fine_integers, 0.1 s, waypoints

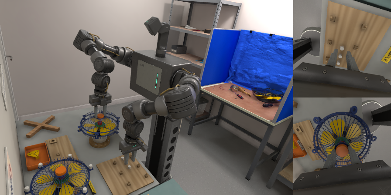R 446 -26 190, 1 0 -100, -99 13 -1, 38. L 436 255 64, 0 0 -100, 99 -13 0, 28. Base. Camera 927 823 768, -63 -65 -42, -75 66 11
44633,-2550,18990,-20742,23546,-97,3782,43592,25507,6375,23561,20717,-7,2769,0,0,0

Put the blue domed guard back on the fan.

44567,-2672,18574,-20742,23548,-91,2826,43585,25472,6414,23563,20718,-5,2769,1,0,1
